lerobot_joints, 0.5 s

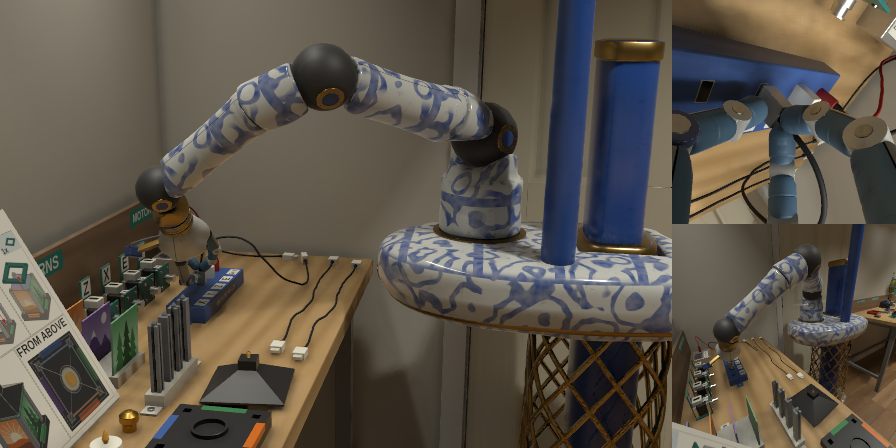R joints -48 67 -43 82 -2 56 114, 566 25 70, 1 -69 -72, -4 -72 69, 9, tips 0 -21 147, 7 3 144, -8 3 145. Torso joints 583. Base. Camera 66 1374 510, 17 -95 -25, -98 -18 0
{"j1.pos": -47.9, "j2.pos": 66.9, "j3.pos": -43.2, "j4.pos": 82.2, "j5.pos": -1.6, "j6.pos": 56.1, "j7.pos": 114.1, "grip.pos": 6, "thumb_x.pos": 0.0, "thumb_y.pos": -21.0, "thumb_z.pos": 146.5, "index_x.pos": 6.7, "index_y.pos": 2.6, "index_z.pos": 144.2, "middle_x.pos": -8.1, "middle_y.pos": 3.2, "middle_z.pos": 144.6, "t1.pos": 583.4, "forward.pos": 0.0, "left.pos": 0.0, "turn_left.pos": 0.0}

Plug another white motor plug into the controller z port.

{"j1.pos": -47.4, "j2.pos": 69.3, "j3.pos": -42.3, "j4.pos": 80.6, "j5.pos": -0.8, "j6.pos": 55.6, "j7.pos": 115.0, "grip.pos": 0, "thumb_x.pos": 0.0, "thumb_y.pos": -20.5, "thumb_z.pos": 146.5, "index_x.pos": -5.8, "index_y.pos": -0.4, "index_z.pos": 137.2, "middle_x.pos": 4.0, "middle_y.pos": -0.1, "middle_z.pos": 138.3, "t1.pos": 582.8, "forward.pos": 0.2, "left.pos": -0.2, "turn_left.pos": 0.0}
